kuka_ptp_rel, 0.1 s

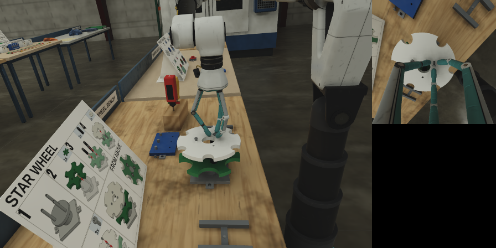R joints 97 23 -111 119 -93 71 86, 324 3 131, 0 0 -100, -99 -16 0, 20, tips 0 -16 200, 14 8 199, -14 8 199. Torso joints 477. Base. Camera 265 684 515, 19 -87 -45, -98 -17 -9

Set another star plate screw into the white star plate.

PTP_REL {A1 0.06, A2 0.50, A3 -0.08, A4 -0.11, A5 0.07, A6 -0.02, A7 -0.63}
GRIP(19.9)
